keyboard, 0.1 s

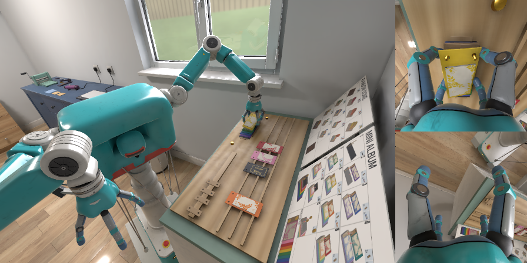R -259 403 253, -1 100 0, 80 1 60, 126, tips 0 -73 123, 72 0 123, 0 72 123, -72 0 123. L 243 570 902, 1 100 2, 98 -1 21, 76, tips 0 46 123, 43 0 122, 0 -44 123, -44 0 123. Base. Camera 611, -7 56 83, 99 13 0

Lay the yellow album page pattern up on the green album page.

L> z3 thumb 0 1 0 index 1 0 0 middle 0 -2 0 ring -1 0 0
